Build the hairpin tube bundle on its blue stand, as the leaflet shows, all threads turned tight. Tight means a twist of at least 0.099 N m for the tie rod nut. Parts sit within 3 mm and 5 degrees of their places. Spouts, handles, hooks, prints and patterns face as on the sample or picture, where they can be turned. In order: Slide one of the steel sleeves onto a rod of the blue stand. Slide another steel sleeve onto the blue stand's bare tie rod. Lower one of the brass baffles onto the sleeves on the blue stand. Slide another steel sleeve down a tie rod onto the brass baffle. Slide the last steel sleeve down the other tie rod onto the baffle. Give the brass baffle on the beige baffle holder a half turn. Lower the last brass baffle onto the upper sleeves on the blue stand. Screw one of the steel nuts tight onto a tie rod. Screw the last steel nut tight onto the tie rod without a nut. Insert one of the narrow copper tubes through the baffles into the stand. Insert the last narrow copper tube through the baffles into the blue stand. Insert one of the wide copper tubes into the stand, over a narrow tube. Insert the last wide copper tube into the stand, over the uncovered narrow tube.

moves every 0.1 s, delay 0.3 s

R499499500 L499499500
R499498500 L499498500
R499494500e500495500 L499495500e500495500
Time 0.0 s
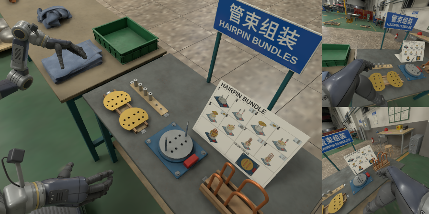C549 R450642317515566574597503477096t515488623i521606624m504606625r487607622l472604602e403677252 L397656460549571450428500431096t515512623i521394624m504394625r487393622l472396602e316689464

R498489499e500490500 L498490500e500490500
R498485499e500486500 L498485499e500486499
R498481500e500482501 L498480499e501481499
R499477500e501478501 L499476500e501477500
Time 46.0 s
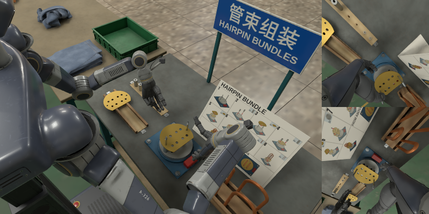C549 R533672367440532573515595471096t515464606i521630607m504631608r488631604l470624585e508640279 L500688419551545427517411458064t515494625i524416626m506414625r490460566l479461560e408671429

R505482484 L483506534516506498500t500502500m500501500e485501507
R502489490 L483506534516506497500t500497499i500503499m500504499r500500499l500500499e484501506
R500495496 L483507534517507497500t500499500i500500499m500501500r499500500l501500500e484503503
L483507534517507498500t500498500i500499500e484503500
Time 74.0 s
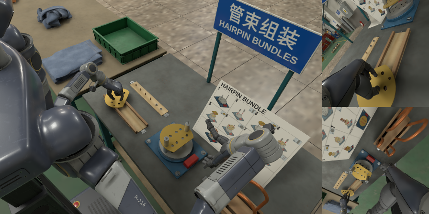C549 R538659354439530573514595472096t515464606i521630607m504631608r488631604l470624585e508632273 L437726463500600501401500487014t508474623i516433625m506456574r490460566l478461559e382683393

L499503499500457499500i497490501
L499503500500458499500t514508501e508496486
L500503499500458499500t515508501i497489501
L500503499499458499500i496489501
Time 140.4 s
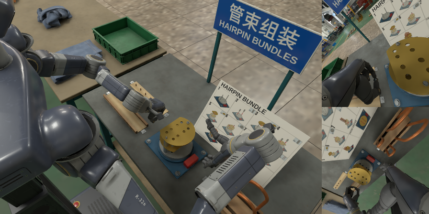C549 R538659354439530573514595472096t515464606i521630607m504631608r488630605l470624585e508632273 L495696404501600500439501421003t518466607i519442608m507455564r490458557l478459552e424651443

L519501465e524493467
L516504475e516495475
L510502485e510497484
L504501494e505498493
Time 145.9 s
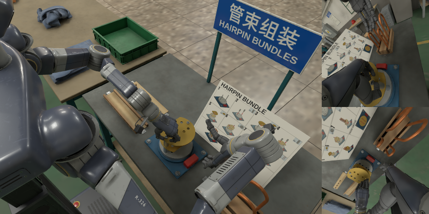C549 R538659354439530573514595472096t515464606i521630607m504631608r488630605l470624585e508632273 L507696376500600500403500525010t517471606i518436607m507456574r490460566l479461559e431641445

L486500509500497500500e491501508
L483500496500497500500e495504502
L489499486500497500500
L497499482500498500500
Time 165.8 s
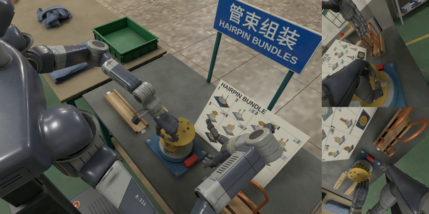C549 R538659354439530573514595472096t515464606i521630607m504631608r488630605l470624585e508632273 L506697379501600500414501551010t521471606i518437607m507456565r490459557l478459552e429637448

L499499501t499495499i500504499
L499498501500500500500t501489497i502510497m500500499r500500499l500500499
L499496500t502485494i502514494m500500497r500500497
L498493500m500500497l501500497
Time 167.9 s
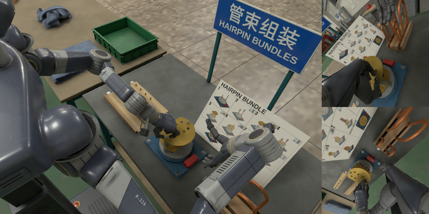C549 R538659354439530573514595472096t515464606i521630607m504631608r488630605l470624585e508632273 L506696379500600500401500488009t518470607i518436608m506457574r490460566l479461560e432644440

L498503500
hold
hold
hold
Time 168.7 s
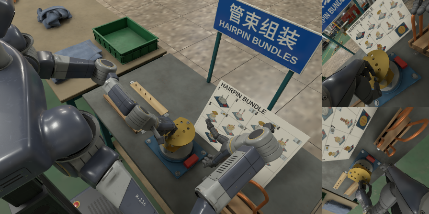C549 R538659354439530573514595472096t515464606i521630607m504631608r488630605l470624585e508632273 L505697379500600500418500443009t518470607i518436608m506457574r490460566l479461560e438648429

Li501505500
Lt500503500i501505500
L499500501t500500498i500503498
Lt501492495i501508495m500500497r500500498l500500498
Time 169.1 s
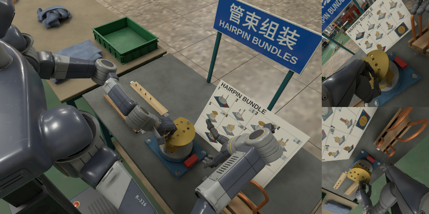C549 R538659354439530573514595472096t515464606i521630607m504631608r488630605l470624585e508632273 L505697379500600500418500443003t518466607i518440608m506457574r490460566l479461560e438648429

Lt502485492i503513491r500500497
Lt502484492i503514491m500500497r500500497l501500497
Lt502483491i504517490m500500497r500500497
Lm500500497r500500497l501499497
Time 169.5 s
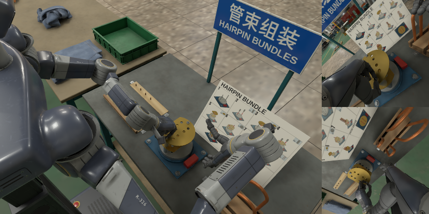C549 R538659354439530573514595472096t515464606i521630607m504631608r488630605l470624585e508632273 L505697380500600500418500443002t518467606i518443607m506457574r490460566l479461559e438648429

L498501500m500500497r500500497
L498502500500502500500i504517489m500500497r500500497l500500498
L498503500500514500500m500500497r500500497l500500498
L499503500500527500500e488495522
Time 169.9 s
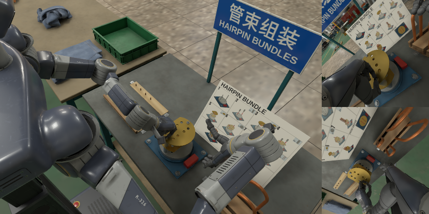C549 R538659354439530573514595472096t515464606i521630607m504631608r488630605l470624585e508632273 L505697379500600500418500443002t518466606i518443608m506457569r490460562l479461556e438648429

L499503499500533500500m500500497r500499498l500499498
L499503499500534500500
L499503498500535500500e488490523
L499503498500533500500t498482490m500499499r499499499l500499499
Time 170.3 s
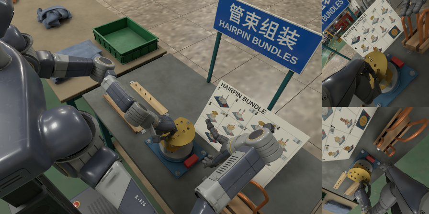C549 R538659354439530573514595472096t515464606i521630607m504631608r488630605l470624585e508632273 L505697380500600500408500461002t519466606i518443608m506457566r491460558l479460553e436647434

L498503498500520500500
hold
Li504517488m500499499r500498499
hold
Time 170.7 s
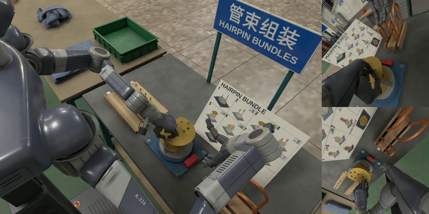C549 R538659355439530573514595472096t515464606i521630607m504631608r488630605l470624585e508632273 L506697380500600500400500509002t521467606i518442608m506456563r490459557l479459552e430642444

Lt500487493i503514492r500499500
L497502497500501501500t500495498i501505498m500500501r500501500
L497501497t500501500i500499500m500501501
Lt500503500i500498500r500501500
L497500497t500504501i499496500
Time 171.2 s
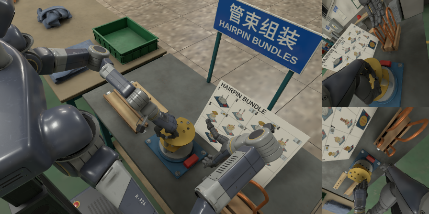C549 R538659354439530573514595472096t515464606i521630607m504631608r488630605l470624585e508632273 L506697380501600500401501515003t519466606i518443608m506455562r490457556l478458551e430642445

L498499499t500505500i499496500
L498498500i499493500m500501505r500502503l500501504
L499495501t499501500m500500506r500501506l500501503
L499492501t499499500i500498500m500500506l501502506
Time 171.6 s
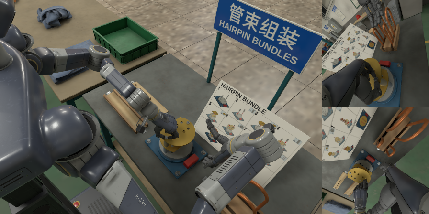C549 R538659354439530573514595472096t515464606i521630607m504631608r488630605l470624585e508632273 L506697379500600500401500516006t519469607i518440608m506456563r490459556l478458551e430642445

Lt499499500m500500506r500500503
Lr500500502l500500503
Lm500500503r500500502l500500502
Lr500500502
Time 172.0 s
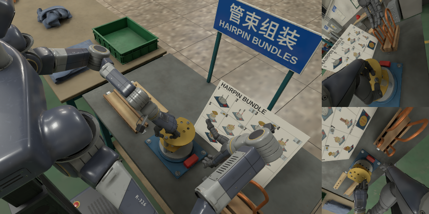C549 R538659354439530573514595472096t515464606i521630607m504631608r488630605l470624585e508632273 L506695379500600501401500516012t518472607i517434608m506456569r490460561l478460555e430641445

Lr500500502
Lr500500502l500500501
hold
Rt500502502i500497503m500498501
Rt503508508i500490510m500493506r500497503l499500500
Rt500516514i500483514m500487511r500489510l500495506
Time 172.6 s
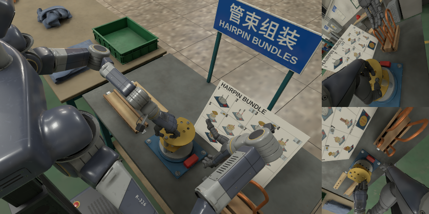C549 R538659354439530573514595472096t515464606i521630607m504631608r488630605l470624585e508632273 L506695379500600501401500516011t518471606i518435608m506457574r490460565l478461559e430641445

Rt499519513i500480513m500485512r500485512l501488512
Rt499516508m500484510r500485511l502485513
Rt500509503i500492503m500488506l501490509
Ri500497501r500491505
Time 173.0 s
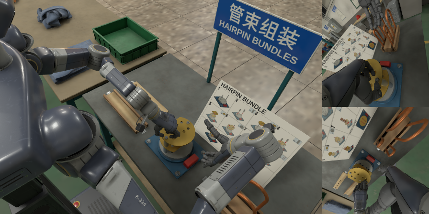C549 R538659354439530573514595472096t516476618i521618619m504621617r488624611l470621589e508632273 L506695379500600500401500516011t518471606i518435608m506457574r490460566l478461560e430641445

Rl501497503
Rl501496503
hold
hold
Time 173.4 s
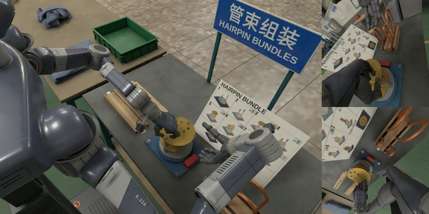C549 R538659354439530573514595472096t516488623i521606624m504607625r488609621l471608600e508632273 L506695379500600500401500516011t518471606i518435608m506457574r490460566l478461560e430641445

R498499500500500499500t500502501i500498501m500498500r500499500 L498497501
R499500499499498496500t499516501i500486501m500490500r500491500l500494503 L496489505498499500500
R501501498499495492500t499518501i500484501m500487500r500488500l500491504 L493481510497497499500e492493511
R502502497499492488500i500488500m500487500r500489500 L488477522494494499500e480494520
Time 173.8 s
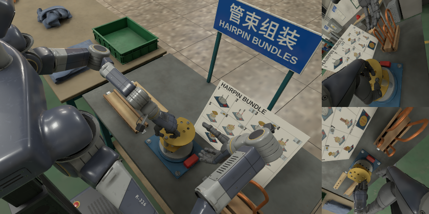C549 R538659354439530573514595472096t516488623i521606624m504607625r488607622l472604602e508632273 L506695379500600500401500516011t518471606i518435608m506457574r490460566l478461560e430641445

R502503496499491485500t500513500i500489500m500487500r500489500l500495502 L482476534491491500500e467499525
R502504496498491484500t500514500i500488500m500488500r500489500l500490503 L479475539490489499500e460501525
R502504495498491485500t500513500i500488500m500488500r500489500l500482503 L479474539490489499500e458501522
R502504494499490485500t500504500i500490500m500488500r500489500l500483502 L479475538489489500500e458500519
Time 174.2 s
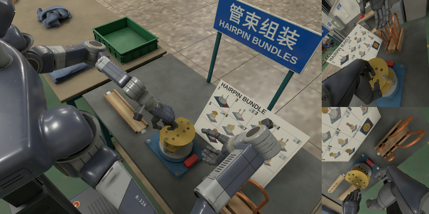C549 R540660353437540567530592473069t515506624i521589625m504592625r488594622l472596606e508630272 L503687386501600493400501509011t518471606i518435608m506457574r490460566l478461560e425639451

R503503495499490484500t500501500i500495500m500495500r500488500l500494500 L480476538489489500500e458500515
R503503495498491484500t500501500i500497500m500495500r500495500l500496500 L480476539490489499500e456501512
R502504495498491484500t500502500r500496500 L479478539490489499500e457501508
R501504495498491485500t500499500m500501500 L479482537490489500500e460502504
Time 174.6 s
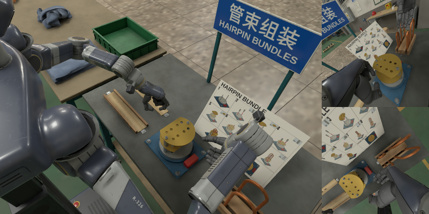C549 R541663350440556557554581477041t515518624i521574626m504576625r488579622l472577609e506629270 L494675403505597478400503491011t518471606i518435608m506457574r490460566l478461560e406639461

R501503495499491485500t501507499i500495499m500499500 L482485534491490500500e466502501
R502504495499490484500t500502500i500499500 L487489525493493500500e475502500
R502505495498490484500t501506500i500497500 L491494515495495500500e485501499
R502504495498491485500t500499500i500502500 L495497507
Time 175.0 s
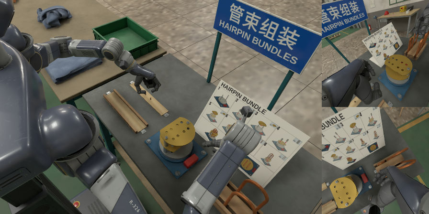C549 R543665348447571547574565484039t515519624i521572625m504574625r488573622l472575609e504629266 L485666419511593464403501474011t518471606i518435608m506457574r490460566l478461560e387640464

R502504495499491485500t500498500
R502505495499490484500
R502504494499490484500
R501504494499491485500
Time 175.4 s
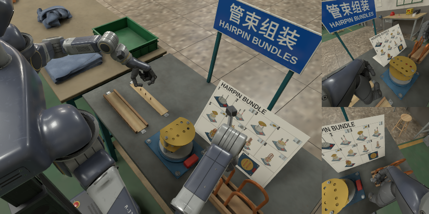C549 R545668345460583538589545496033t515523624i521571625m504573625r488573622l472575609e500630263 L482664425514590459405500468011t518471606i518435608m506457574r490460566l478461560e379641464

R501505495498491485500
R501505495498491484500e484506491
R501505494499490484500
R501505494499490485500
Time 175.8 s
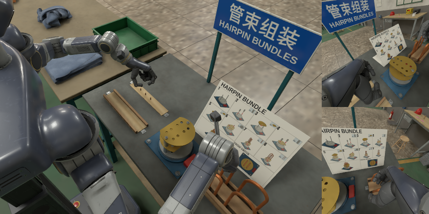C549 R547671343475592532597523509036t515521624i521572625m504573625r488573622l472575609e493634259 L482664425513590460405500468011t518471606i518435608m506457574r490460566l478461560e379641464

R501505494499491485500
R501505494498491484500
R501505494498491484500
R501505494499490485500
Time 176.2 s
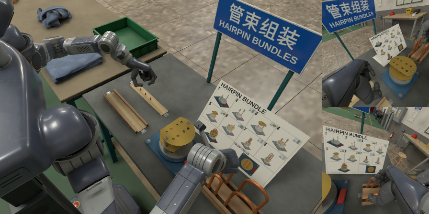C549 R549673340493596527597500523036t515521624i521572625m504573625r488573622l472575609e485637255 L483664425513590460405500468011t518471606i518435608m506457574r490460566l478461560e379641464

R502505494499491485500e481498492
R502505494499492485500e494468483
R501505494499492486500e504450481
R502505493499492487500e506456488
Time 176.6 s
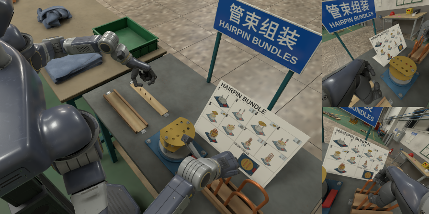C549 R551676337512596525590478538036t515521624i521572625m504573625r488573622l472575609e475642252 L482664425513590460405500468011t518471606i518435608m506457574r490460566l478461560e379641464

R502505494499492487500e505469494
R500504496499493489500e503481497
R499502498499494492500e502490499
R499501499
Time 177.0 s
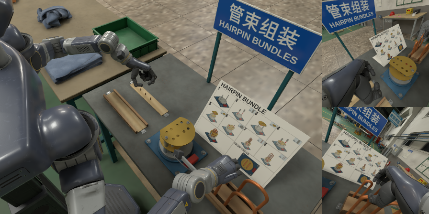C549 R553678335530592526578461548036t515521624i521572625m504573625r488573622l472575609e474626246 L483664425513590460405500468011t518471606i518435608m506457574r490460566l478461560e379641464

R499500500500499499500e502498500
R499499500e502498500
Re502498500
hold
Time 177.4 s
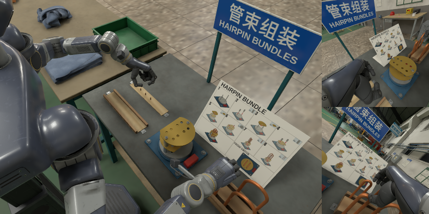C549 R553680334536589527571455554036t515521624i521572625m504573625r488573622l472575609e474620245 L483664425513590460405500468011t518471606i518435608m506457574r490460566l478461560e379640464

hold
R499506500t500501500m500499500r500498500l500499500
R499514499t500504500i500496500m500495500r500494500l500495500e499513502
R498518499e500514503
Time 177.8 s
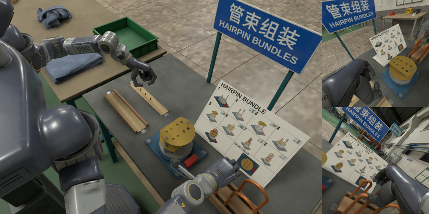C549 R553679334536589528571455554036t515521624i521572625m504573625r488573622l472575609e475619245 L483664425513590460405500468011t518471606i518435608m506457574r490460566l478461560e379641464

R498519499t500504500i500496500m500495500r500494500l500495500e500513503
R499517499t500503500i500496500m500495500r500494500l500495500e500512503
R499513499t500503500i500496500m500495500r500494500l500495500e501509503
R499506500t500503500i500496500m500495500r500494500l500494500e501505502
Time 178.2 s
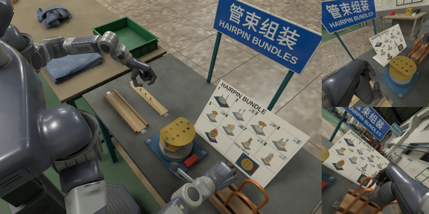C549 R553686334536589527571455554028t515525624i521568625m504568625r488568622l472570609e474624245 L483664425513590460405500468011t518471606i518435608m506457574r490460566l478461560e379641464

R498501500t500503500i500496500m500495500r500494500l500494500e501501501
Rt500503500i500496500m500495500r500494500l500494500e501501501
Rt500504500i500496500m500495500r500494499l500494500
R499499500t500504500i500496500m500495500r500494499l500494500
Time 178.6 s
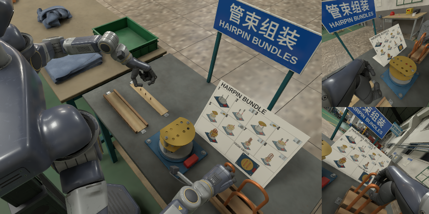C549 R553691334536589528571454554019t515528624i521564625m504562625r488560622l472563609e474628246 L483664425513590460405500468011t518471606i518435608m506457574r490460566l478461560e379641464

Rt500504500i500496500m500495500l500494500
Rt499504500i500496500m500495500
Rt499504500i500496500m500496500
Rt500504500i500495500
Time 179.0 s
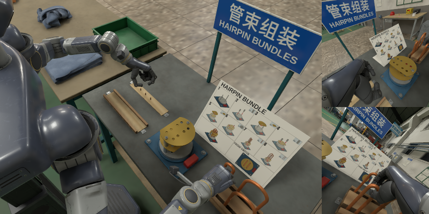C549 R553691334536589527571455554009t516533624i521559625m504555625r488552621l472556610e474628246 L483664425513590460405500468011t518471606i518435608m506457574r490460566l478461560e379641464

R500499499t500504500i500495500
Rt500504500
R499499500t500504500
Rt500502499r500496500l500496500
